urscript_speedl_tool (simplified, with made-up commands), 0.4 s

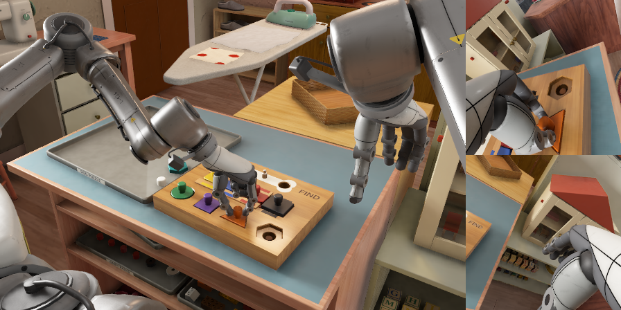R 203 320 500, 0 100 0, 71 0 70, 104, tips 9 -10 133, 25 112 135, 7 113 135, -11 113 131. L 14 550 716, 5 100 0, -100 5 4, 6, tips 16 -36 134, 16 -68 135, 7 -47 73, -11 -45 65. Camera 611, 0 50 87, 100 -1 0

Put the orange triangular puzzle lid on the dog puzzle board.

right: speedl(in_tool([0.000, 0.000, 0.000, 0.00, 0.00, 0.00]), a=5)
right: rq_move(0)
right: set_thumb([0.000, 0.000, 0.000])
right: set_index([0.000, 0.000, 0.000])
right: set_middle([0.000, 0.000, 0.000])
right: set_ring([0.000, 0.000, 0.000])
left: speedl(in_tool([0.000, 0.000, 0.000, 0.00, 0.00, 0.00]), a=5)
left: rq_move(246)
left: set_thumb([0.000, 0.005, 0.001])
left: set_index([-0.001, -0.006, 0.002])
left: set_middle([0.000, 0.001, 0.003])
left: set_ring([0.000, 0.000, 0.000])
